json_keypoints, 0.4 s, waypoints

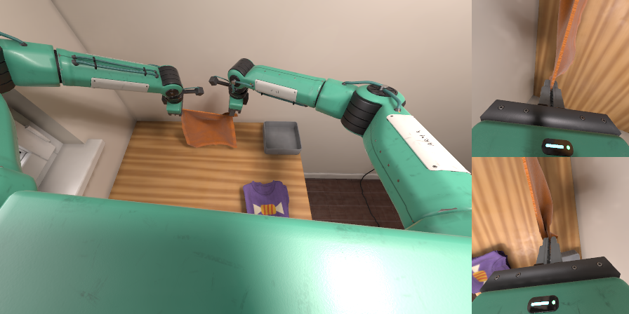R 673 81 271, 12 18 -98, 99 5 13, 4. L 651 301 278, 30 17 -94, -95 -7 -31, 3. Base. Head 6 60. Camera 124 9 854, 49 5 -87, 10 -99 0
{"right": {"points": [658.5, 59.3, 388.6, 661.1, 80.1, 269.8, 684.4, 81.4, 272.9]}, "left": {"points": [615.0, 280.6, 390.7, 640.1, 299.8, 274.3, 661.8, 301.3, 281.5]}, "base": [0.0, 0.0, 0.000], "head": [0.103, 1.046]}

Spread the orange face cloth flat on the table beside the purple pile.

{"right": {"points": [658.7, 58.9, 388.7, 663.0, 79.8, 270.2, 682.9, 81.0, 272.8]}, "left": {"points": [615.0, 280.7, 390.7, 640.0, 299.8, 274.3, 661.9, 301.4, 281.6]}}
